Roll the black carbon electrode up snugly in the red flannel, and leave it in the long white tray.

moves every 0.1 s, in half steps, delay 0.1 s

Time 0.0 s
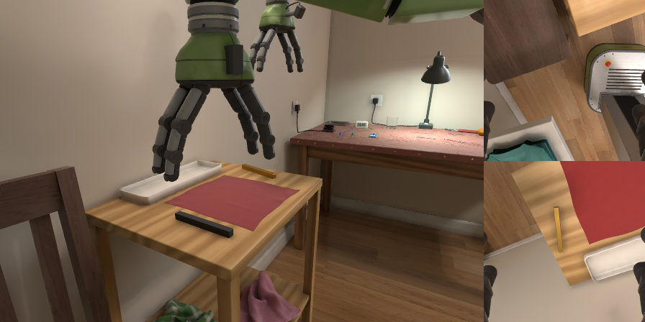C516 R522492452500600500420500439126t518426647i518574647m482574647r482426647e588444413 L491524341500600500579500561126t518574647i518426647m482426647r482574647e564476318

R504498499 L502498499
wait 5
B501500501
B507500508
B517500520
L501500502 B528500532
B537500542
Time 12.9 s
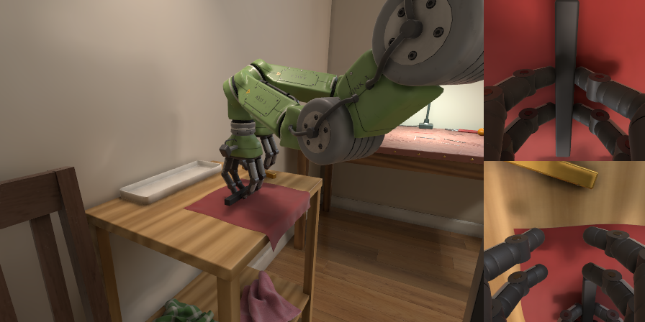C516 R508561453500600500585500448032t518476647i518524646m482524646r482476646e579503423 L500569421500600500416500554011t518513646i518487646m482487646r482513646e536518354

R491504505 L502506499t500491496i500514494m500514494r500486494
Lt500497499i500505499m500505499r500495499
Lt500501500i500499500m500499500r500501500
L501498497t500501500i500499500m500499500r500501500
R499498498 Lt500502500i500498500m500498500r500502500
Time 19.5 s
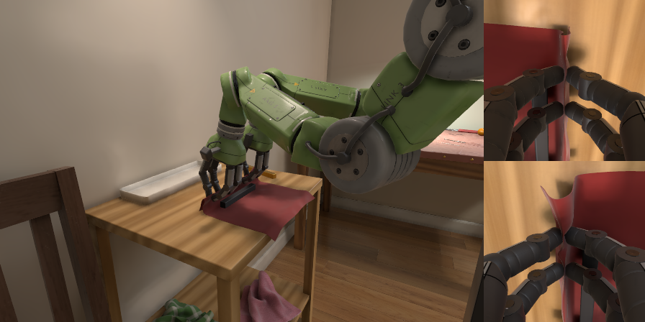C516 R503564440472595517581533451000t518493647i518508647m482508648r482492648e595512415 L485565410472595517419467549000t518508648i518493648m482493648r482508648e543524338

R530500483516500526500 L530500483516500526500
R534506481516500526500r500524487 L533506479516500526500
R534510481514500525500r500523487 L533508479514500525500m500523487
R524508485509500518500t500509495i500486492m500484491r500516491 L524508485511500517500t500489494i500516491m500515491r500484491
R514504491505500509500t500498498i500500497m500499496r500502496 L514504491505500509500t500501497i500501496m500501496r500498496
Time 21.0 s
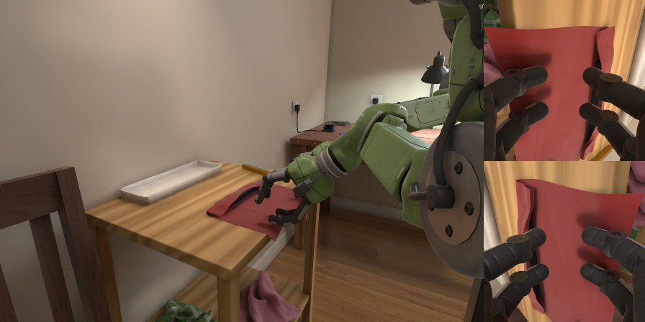C516 R538565421434564540555577467030t518477647i518523647m482523646r482477647e637506442 L518565388434564540445423533030t518523647i518478646m482477647r482523647e537517290

R553532472506500511500 L551534464507500512500
R545550472506500511500 L545552471506500511500
R529540481505502507500 L529540481
L512516493
Re502544512
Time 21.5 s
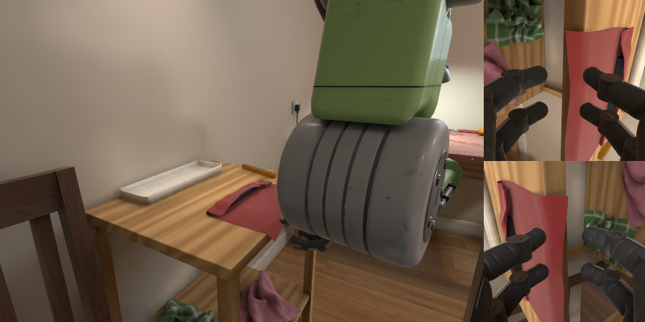C516 R547573416430557542548582470030t518477647i518523647m482523646r482477647e617508456 L526573382430557543451418530030t518523647i518477646m482477647r482523647e522518299

R503500497
R502502499
R493508505 L493506505
R486514507 L484512508
R480512510e536514487 L479512512501500502500e511498489
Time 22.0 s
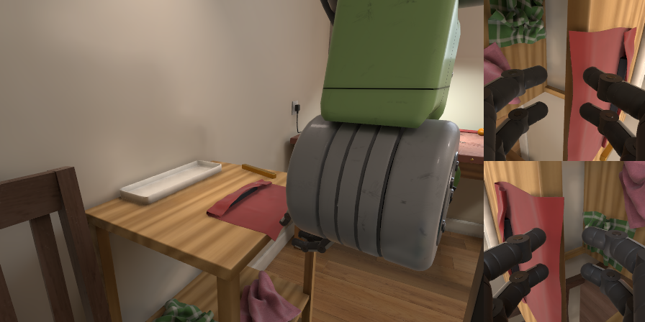C516 R546575417430557543549582470030t518477647i518523647m482523646r482477647e620509454 L525575383430558542451418530030t518523647i518477646m482477647r482523647e524518297

R478506515e545514483 L475506514e528500483
R474502516e527504488 L472502517e534504477
R472500517 L472500517
R479490512 L481488511
R491476505t500503500i500498500m500498500r500503500 L493476503t500497500i500502500m500502500r500497500
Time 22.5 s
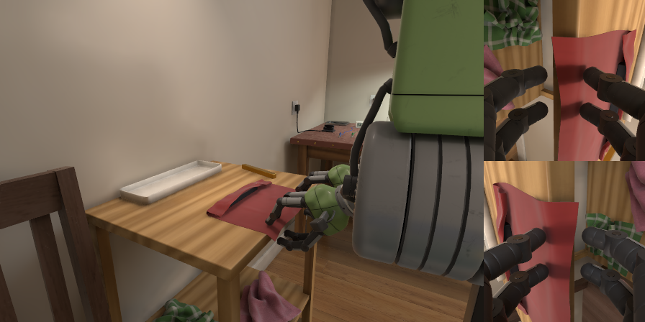C516 R539575421430557543549582470030t518477647i518523647m482523646r482477647e631511447 L518575387430557542451418530030t518523647i518477646m482477647r482523647e532519293

R500472500t500505500i500495500m500495500r500505500 L500474500t500495500i500505500m500505500r500495500
R502476499t500505500r500505500 L502478499t500495500r500495500
R500484500t500505500i500495500m500495500r500505500 L500484500t500495500i500505500m500505500r500494500
R500490500t500505500i500495500m500495500r500505500 L500490500t500495500i500505500m500505500r500494500
Rt500505500i500495500m500495500r500505500e508526505 L500494500t500495500i500505500m500505500r500494500
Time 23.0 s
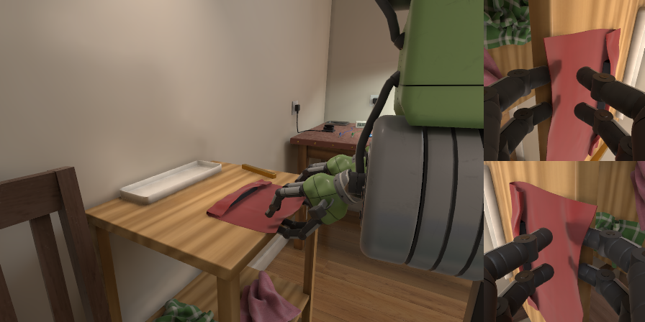C516 R539570421430557543549582470016t518484647i518517647m482517646r482483647e632509448 L518570387430557543451418530016t518516647i518483646m482483647r482516647e531518292

Rt500505500i500495500m500495500r500506500e508526505 Lt500495500i500505500m500505500r500494500
Rt500505500i500495500m500495500r500506500e508528505 Lt500495500i500505500m500505500r500494500
Rt500505500i500495500m500495500r500506500e508528505 Lt500495500i500505500m500505500r500494500
Rt500505500i500495500m500495500r500506500e508528505 Lt500495500i500505500m500505500r500494500
Rt500505500i500495500m500495500r500506500e508526505 Lt500495500i500505500m500505500r500494500
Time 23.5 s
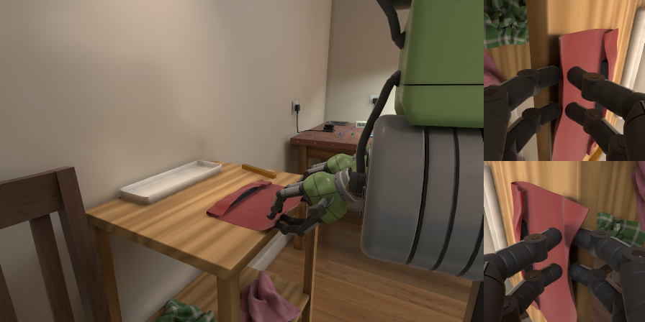C516 R539569421430557543549582470001t518492647i518510647m482509647r482492647e632509448 L518569387430557543451418530001t518508647i518491647m482490647r482507647e531518292

Rt500505500i500495500m500495500r500506500 Lt500495500i500505500m500505500r500494500
Rt500506500i500494500m500494500r500507500e508526505 Lt500494499i500506499m500506499r500494499
Rt500506499i500493499m500493499r500507499 Lt500493499i500507499m500508499
Rt500503498i500496498m500491498 Lt500497499i500503499
Rt500508497i500490496m500490496r500511495 Lt500495498i500505498m500505498
Rt500513494i500483492m500483492r500519491 Lt500490495i500513494m500513494r500486494
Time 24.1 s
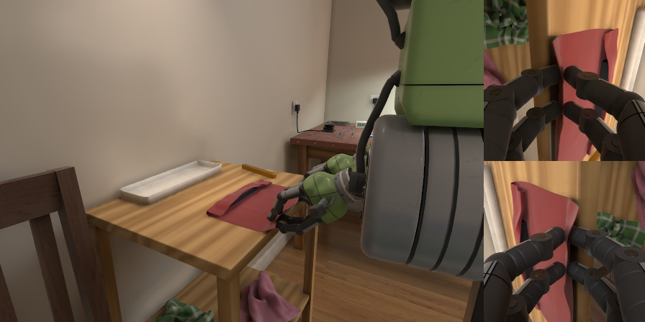C516 R539570421430557543549582470000t518494648i518509648m482509649r482493649e632510448 L518569387430557543451418530000t518506649i518491648m482492649r482506649e531518292

Rt500518491i500476488m500476487r500526486 Lt500484492i500521490m500520489r500478489
Rt500518491i500474487m500474486r500527485 Lt500481490i500525487m500525486r500474485
Lm500524487
hold
Lr500474486
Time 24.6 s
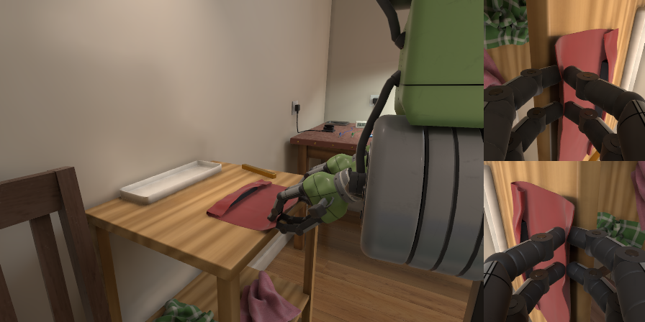C516 R539570421430557543549582470000t518495648i518508648m482509649r482493649e632510448 L518569387430557543451418530000t518506648i518491648m482493648r482506649e531518292

hold
hold
hold
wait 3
R485460510493500486500 L485462510491500486500r500474485e542484482
R466420519484500474500e575494404 L466422519484500474500e588480484
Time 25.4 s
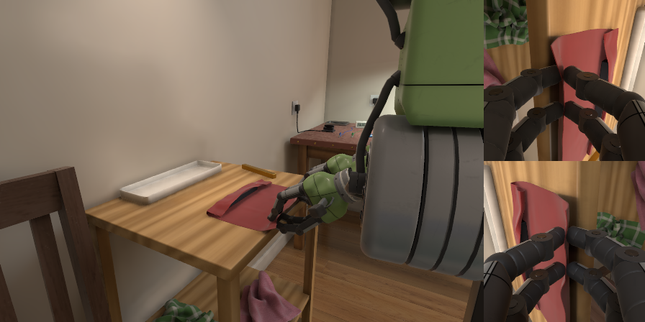C516 R539569421431559542550581470000t518495648i518508648m482509649r482493649e636508445 L518569387430558542451419531000t518506648i518491648m482493647r482506649e535517290

R455406528481500471500e547524369 L457408527483498470500
R448416532483500472500e485548367 L447418530483500470500
R434426540483500470500 L434426540483500470500t500482491
R423440546482498468500 L424440548481500471500
R415456553482498468500 L415456553481502471500
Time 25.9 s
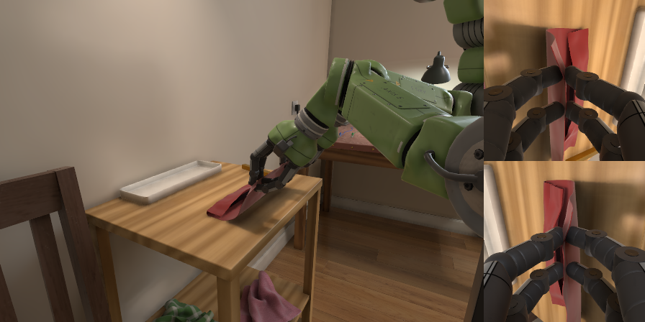C516 R525548429450581530569558457000t518495648i518508648m482509649r482494649e626516414 L505548395450581530430442541000t518505648i518491648m482493647r482506649e555519310

R412470556483498470500 L409470555483502470500
R413484554483500470500 L413486552482500468500
R418498550482500468500 L418498550482500468500
R425514545482500468500 L423512546481500471500
R431528543483500470500 L430528541481500471500
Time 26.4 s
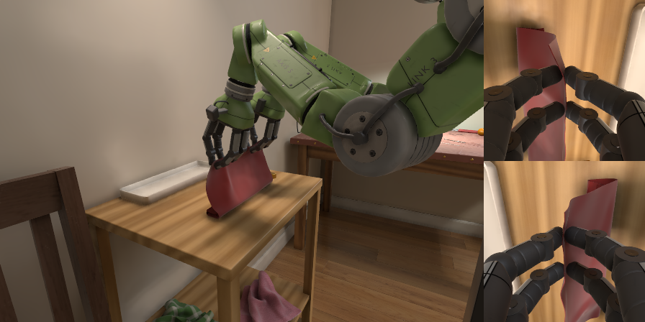C516 R503543443476596514582528450000t518495648i518508648m482509649r482494649e584512418 L482544409476596515418472550000t518505648i518490648m482493647r482506649e537513345

R437546538483500470500 L437546538483500470500
R446560533483500470500 L445562535483500470500
R458568524483500472500 L458570526483500472500
R470570517486498475500 L473570519485498476500
R483572511487500477500 L485572512488498479500
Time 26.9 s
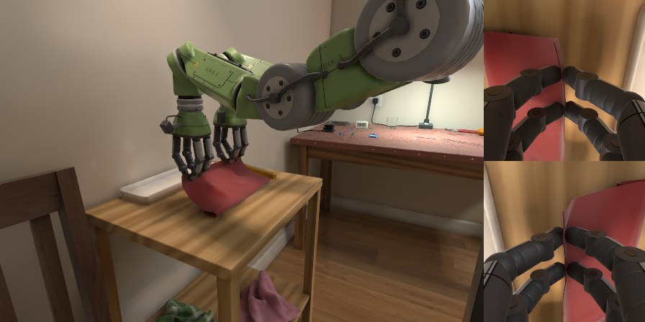C516 R488558452503600498585496448000t518495648i518508648m482509649r482494649e557503429 L467558418503600498415504552000t518505648i518490648m482493647r482506649e516504364

R489568506489500481500i500476487m500474486r500525486 L490568508489500481500t500483491
R496546501494500489500t500511493i500483491m500481490r500517490 L496544501t500489494i500518491m500516492r500483490
R498516501t500506496i500489495m500488494r500509495 L498514501499500498500t500495497i500512495m500509496r500491495
R495496504501500504500t500495498i500501498m500500497r500496498 L495496504501500504500t500506499i500500498m500496499r500504498
R489486506505500507500t500489499i500509499m500508498r500489499 L490484508505500507500t500512499i500492498m500489499r500511498
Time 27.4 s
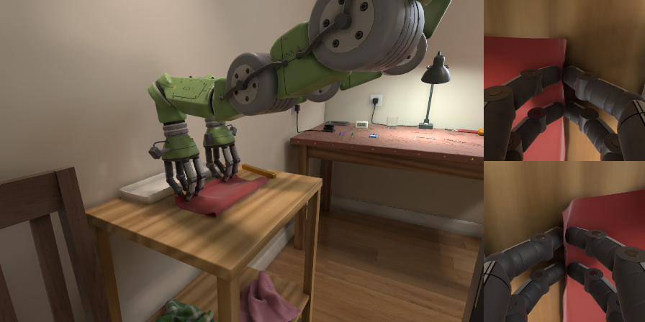C516 R485569454515598491584483449000t518494647i518508647m482509648r482493648e549501433 L464569419515598491416517551000t518506647i518491648m482493647r482507648e509501370

R489478504506500511500t500482499i500517499m500515498r500482498 L493478509506500511500t500519499i500484498m500481499r500519498
R497472493507500512500t500496500i500504500m500503500r500495500 L507472506508500510500t500502500i500497500m500496501r500504500
R523470459504500511500t500499500i500503500m500502500r500498500 L547470500510500509500t501500500i500499500m500498500r500502500
R549474426502500510500t500498500i500504500m500504500r500496500 L588474489509500507500t500502500i500497500m500498500r500503500e569544455
R567480415502502510500t500489500i500511500m500512500r500489500 L607482477508500505500t500511500i500489500m500490500r500510500
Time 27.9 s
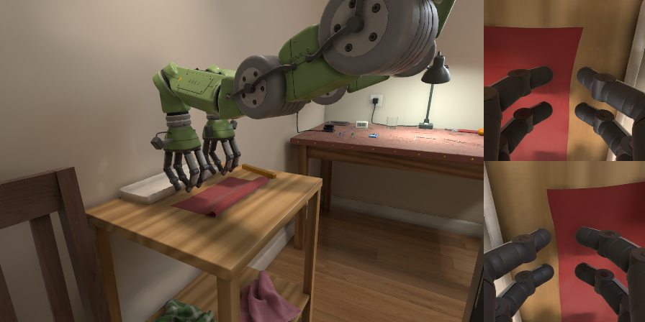C516 R486563449505600495585493448018t518483646i518517646m482516646r482483646e559506427 L468563421507600498415507552017t519516647i518484646m482483647r482517647e519507363

R572488424501502508500 L602488471506500504500t500510500i500489500m500490500r500510500
R568498443500500506500m500507500 L584498467503500503500r500507500
R556504460501500504500 L561504469503500503500
R532506477501500502500 L533506479
L512502491
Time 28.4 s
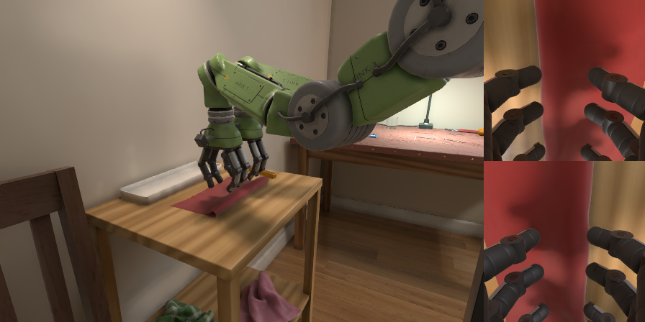C516 R502561434498600497585500447039t518472646i518527646m482528647r482472647e578512419 L490561414501600503415499552039t519527647i518472646m482472646r482528647e534513350

R502500499
hold
R504502499 L502502499
R505518496 L503518497
R505534496 L505534496
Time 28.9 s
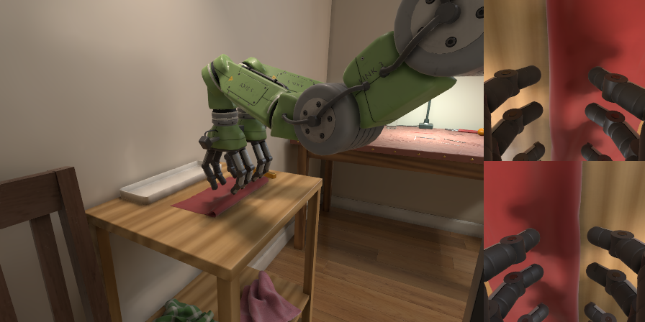C516 R503562434498600497585500447039t518472646i518528646m482528647r482472647e578513419 L490562413502600503415500552040t519528647i518472646m482472646r482528647e534514350

R504536499 L504536499
R502530499t500502500i500498500m500497500r500503500 L502530499t500497500i500502500m500502500r500497500
R502522499t500505500i500496500m500495500r500505500 L502522499t500495500i500505500m500505500r500495500
R502516499i500496500 L502516499t500495500r500495500
R502508499t500505500i500496500m500495500r500505500 Lt500495500i500505500m500505500r500495500
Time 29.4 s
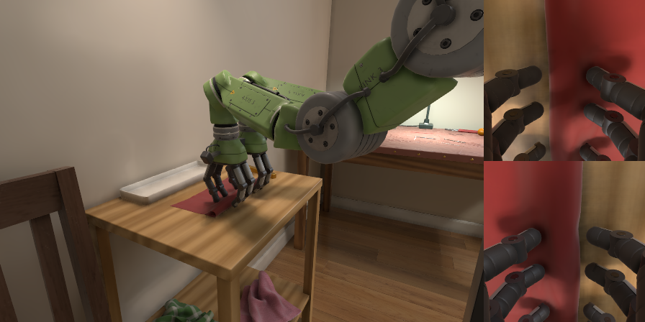C516 R503570433498600496585500447034t518475646i518525646m482525646r482475647e579516418 L491570413502600503415500552033t519524647i518475646m482475646r482525647e535516349

Rt500505500i500496500m500495500r500505500 L501502497t500495500i500504500m500505500r500495500
Ri500496500m500495500r500505500 Lt500495500i500504500m500505500r500495500
Rt500505500i500496500m500495500r500505500 Lt500495500i500504500m500505500r500495500
Rt500505500i500496500m500495500r500505500 Lt500495500i500504500m500505500r500495500
Ri500496500m500495500r500505500 Lt500495500i500504500m500505500r500495500
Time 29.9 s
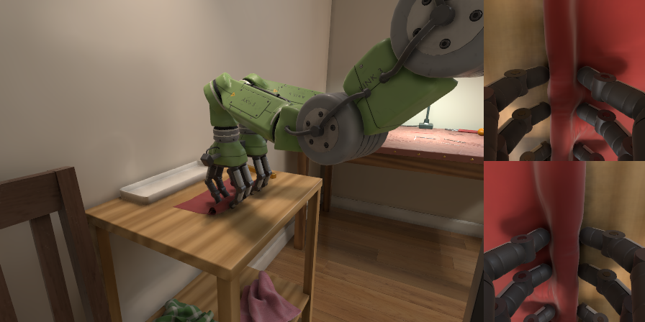C516 R503571433498600497585500447021t518482646i518520646m482518647r482481647e579516418 L491571413502600503415500552020t519517647i518481646m482481647r482519647e535516349

Rt500505500i500496500m500495500r500505500 Lt500495500i500504500m500505500r500495500
Rt500505500i500496500m500494500r500505500 Lt500494500i500505500m500506500r500494500
R503498497t500506499i500495500m500493499r500506499 L503500497t500498499m500507499r500494499
R509488495t500501499i500494500m500497499r500507499 L509490495i500507499m500505499r500493499
R514476491i500493499r500507499 L515478490i500507499m500503498r500493499
